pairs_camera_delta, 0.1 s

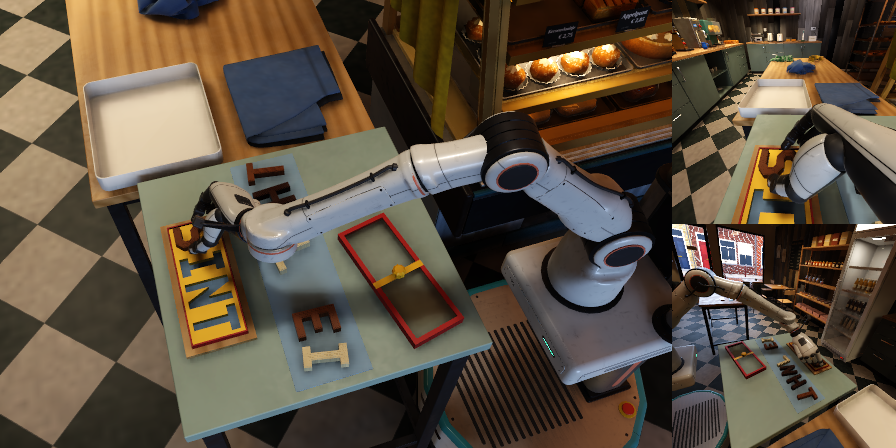R -289 16 1322, -60 46 66, -7 -84 53, 32, tips 22 30 177, 21 102 178, 9 64 89, -14 60 79, -31 60 72. Base. Camera 1995, 2 -57 -82

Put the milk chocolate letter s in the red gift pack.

position x=+0 y=-2 z=-2 rotation rx=+0.0 ry=-0.3 rz=-0.1 grip=-15 thumb thumb_x=+0 thumb_y=+9 thumb_z=-2 index index_x=+1 index_y=-8 index_z=-1 middle middle_x=+0 middle_y=-1 middle_z=+0 ring ring_x=+0 ring_y=+0 ring_z=+0 little little_x=+1 little_y=+0 little_z=+0
